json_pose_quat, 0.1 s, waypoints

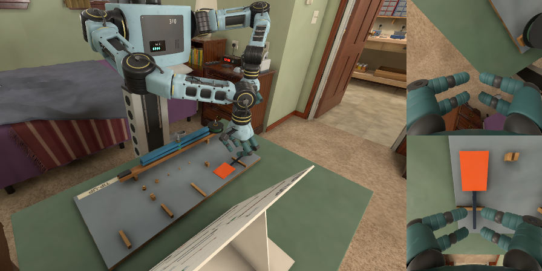R 557 -17 837, -1 8 -100, -100 -4 0, 18, tips 19 -17 109, 19 17 109, -19 17 109, -19 -17 109. L 415 207 897, 0 0 -100, -66 -75 0, 13, tips 19 14 109, 19 -14 109, -19 -15 109, -19 15 109. Base. Camera 883 -506 1274, -60 59 -54, 68 73 3
{"right": {"position": [0.557, -0.017, 0.837], "rotation": [0.025, -0.719, 0.694, 0.029], "gripper": 0.018, "thumb": [0.019, -0.017, 0.109], "index": [0.019, 0.017, 0.109], "middle": [-0.019, 0.017, 0.109], "ring": [-0.019, -0.017, 0.109]}, "left": {"position": [0.415, 0.207, 0.897], "rotation": [0.001, -0.935, 0.354, 0.002], "gripper": 0.013, "thumb": [0.019, 0.014, 0.109], "index": [0.019, -0.014, 0.109], "middle": [-0.019, -0.015, 0.109], "ring": [-0.019, 0.015, 0.109]}, "base": [0.000, 0.000, 0.000]}

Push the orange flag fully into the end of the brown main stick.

{"right": {"position": [0.556, -0.014, 0.822], "rotation": [0.029, -0.719, 0.694, 0.025], "thumb": [0.019, -0.017, 0.110], "index": [0.019, 0.018, 0.109]}, "left": {"position": [0.415, 0.208, 0.897], "rotation": [0.002, -0.934, 0.357, 0.002], "middle": [-0.019, -0.014, 0.109]}, "base": [0.000, 0.000, -0.001]}
